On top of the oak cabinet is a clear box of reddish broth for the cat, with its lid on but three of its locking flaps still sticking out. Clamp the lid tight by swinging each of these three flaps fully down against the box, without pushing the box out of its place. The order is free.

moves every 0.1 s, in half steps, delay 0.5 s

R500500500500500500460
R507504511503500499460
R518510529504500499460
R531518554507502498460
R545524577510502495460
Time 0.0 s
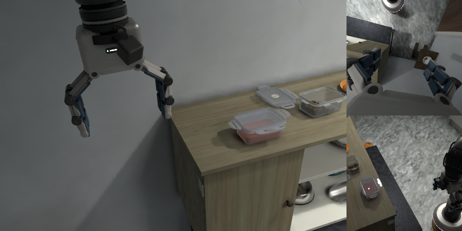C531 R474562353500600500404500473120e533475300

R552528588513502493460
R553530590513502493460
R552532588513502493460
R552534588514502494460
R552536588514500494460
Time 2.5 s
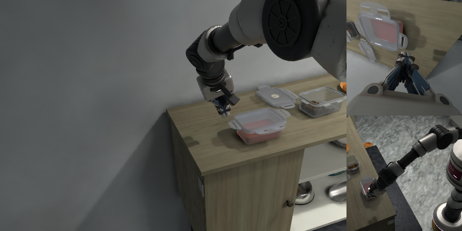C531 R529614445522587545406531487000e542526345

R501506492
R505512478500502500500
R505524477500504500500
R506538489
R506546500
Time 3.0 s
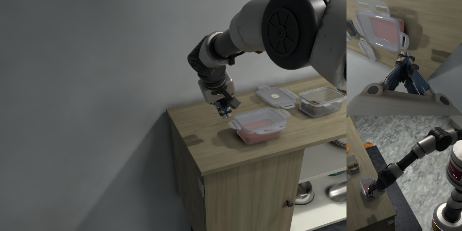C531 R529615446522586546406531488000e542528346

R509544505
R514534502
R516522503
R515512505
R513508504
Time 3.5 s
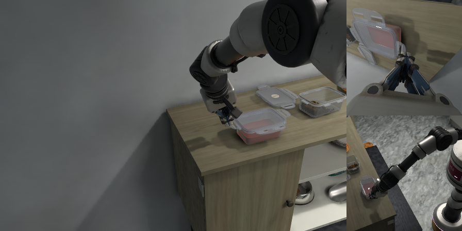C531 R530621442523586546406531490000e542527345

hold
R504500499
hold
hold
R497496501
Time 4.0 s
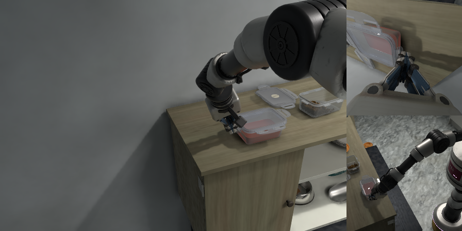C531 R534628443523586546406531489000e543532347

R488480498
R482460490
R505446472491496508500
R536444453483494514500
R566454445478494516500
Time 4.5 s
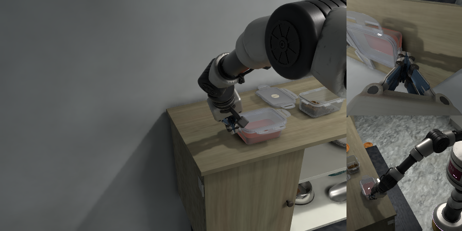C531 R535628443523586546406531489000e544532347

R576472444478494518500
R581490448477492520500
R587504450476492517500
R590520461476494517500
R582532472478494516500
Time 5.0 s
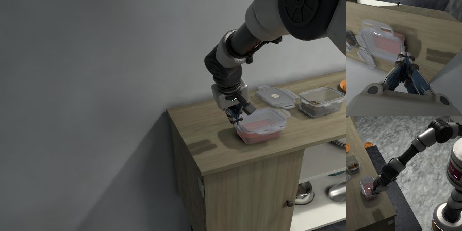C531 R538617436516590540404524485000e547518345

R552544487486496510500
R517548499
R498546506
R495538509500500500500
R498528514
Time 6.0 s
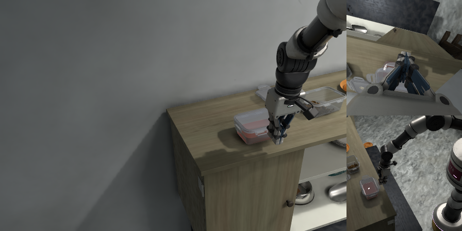C531 R564628424496599517403500474000e570515348

hold
R503482490
R509462484501500503500
R529442503512498510500
R545438529520496517500
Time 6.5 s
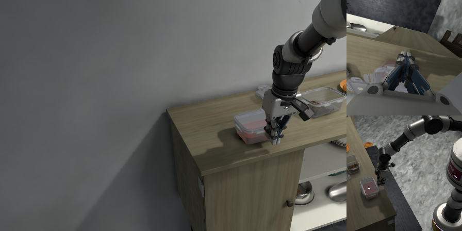C531 R563630427496599517403500474000e569520349

R558446556525494520500
R557464571525494520500
R555480578525494520500
R549492583527494521500
R543504589527494521500
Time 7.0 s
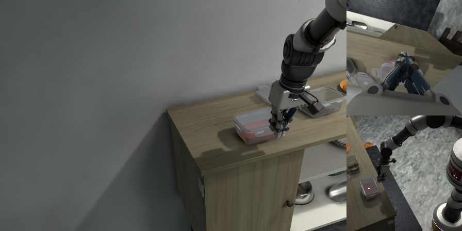C531 R567621427491597522404497473000e572512347

R532518584525494520500
R515534553517496514500
R500546519
R489550501
R487550496
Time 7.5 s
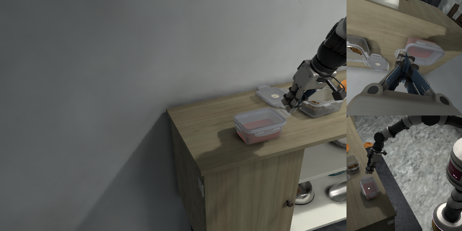C531 R581614447472586543407486466000e586517348

R487540496
R486526498
R487512496
R489506496
R494502498
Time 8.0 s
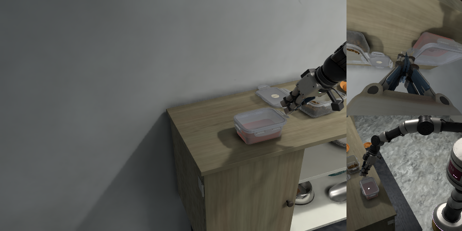C531 R583624456464579550409482462000e591537351

hold
R498500499
hold
hold
hold
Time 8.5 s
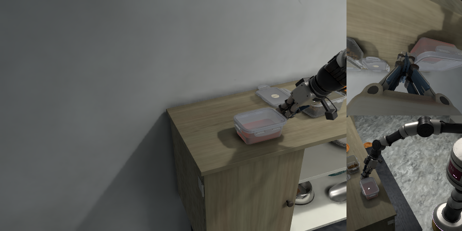C531 R580629455464579550409482462000e590540352

R510474503
R518446504499502497500
R511424499494504492500
R493422489487504488540
R473424481484504484540
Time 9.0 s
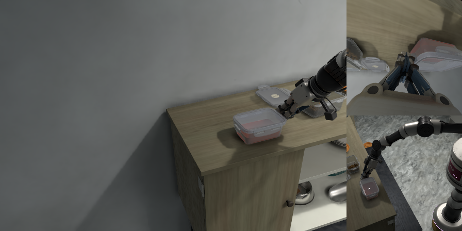C531 R580629455464579550409482462000e590539352

R461434471482506484540
R454444460481506481540
R446452451481506481540
R441464448482506484540
R441474448482506484540
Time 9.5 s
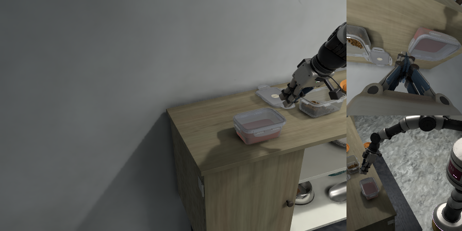C531 R580613454470584546407486466001e588528350

R451484457485504487540
R463490470488502490540
R480496483494502494540
R494500494497500497540
R501502498498500499540
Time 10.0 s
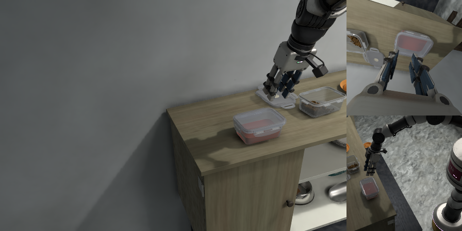C531 R567600442486593533404496472043e576510346

R500500500499500502537
R500500500
hold
hold
hold
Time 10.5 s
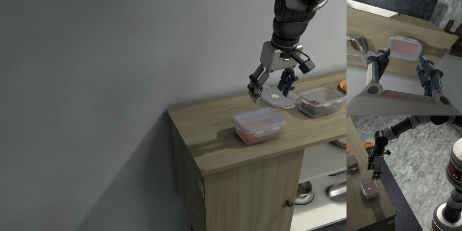C531 R561598437494596527403501474087e569505343

hold
hold
hold
hold
hold
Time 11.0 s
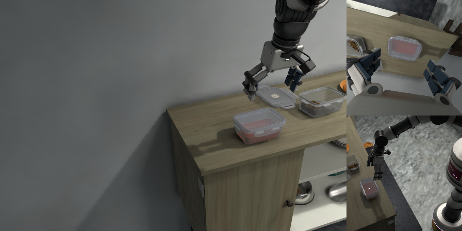C531 R561598437493596527403500474120e569505343

hold
hold
hold
hold
hold
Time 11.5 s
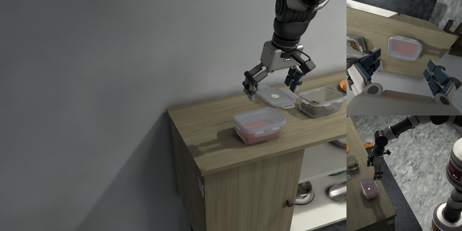C531 R561598437493596527403500474120e569505343

hold
hold
hold
hold
hold
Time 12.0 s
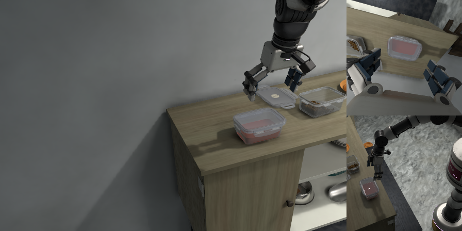C531 R561598437493596527403500474120e569505343

done
